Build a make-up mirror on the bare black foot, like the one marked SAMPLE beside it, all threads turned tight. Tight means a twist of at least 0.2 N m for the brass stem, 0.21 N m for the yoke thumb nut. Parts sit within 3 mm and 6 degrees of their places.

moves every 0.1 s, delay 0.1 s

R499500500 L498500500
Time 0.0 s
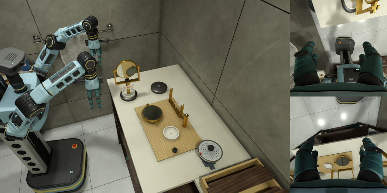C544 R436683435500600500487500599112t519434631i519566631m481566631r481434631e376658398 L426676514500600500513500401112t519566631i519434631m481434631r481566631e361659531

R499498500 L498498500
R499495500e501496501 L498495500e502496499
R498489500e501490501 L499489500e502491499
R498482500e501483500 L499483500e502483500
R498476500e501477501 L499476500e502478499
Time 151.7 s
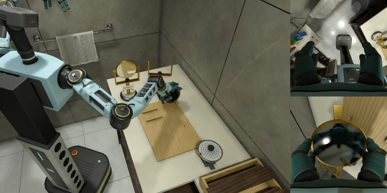C544 R543713484552566554436572473112t519430628i519570628m481571628r481430628e472671390 L366618565500600500594500467112t519566631i519434631m481434631r481566631e322600515

R501437554531469465500
R490448542525473472500e509474502
R491460524518481479500e512459502
R489473514512487486500e514449507
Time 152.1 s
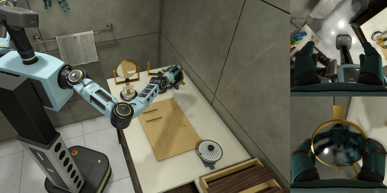C544 R543696499547531583469594483112t519431628i519571628m481571628r481430628e474665391 L367618565500600500594500467112t519566631i519434631m481434631r481566631e322600515

R486480512509488490500e513453509
R482485514508487492500e510464513
R482486514507487493500
R483486512507487493500
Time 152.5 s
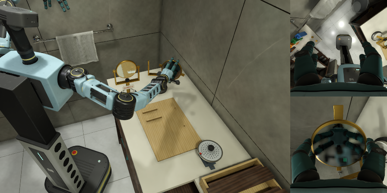C544 R539690503539518590481598488112t519431628i519571628m481571628r481430628e478653394 L366618565500600500594500467112t519566631i519434631m481434631r481566631e322600515

R479484511508485492500i501470507m501470507r501529507
R469480512510479489500
R464481513510477489500
R465485515509477490500
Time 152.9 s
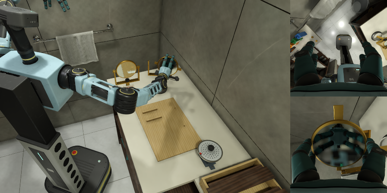C544 R533685507525508596491599494112t519431628i519571628m481571628r481430628e479649396 L367618565500600500594500467112t519566631i519434631m481434631r481566631e322600514

R473491518506483493500
R484497522
R493500524502495498500
R497502524
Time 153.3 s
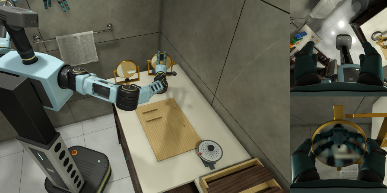C544 R525683513508501600499600500112t519431628i519571628m481571628r481430628e482650401 L366618565500600500594500467112t519566631i519434631m481434631r481566631e322600514

R499502519
hold
hold
hold
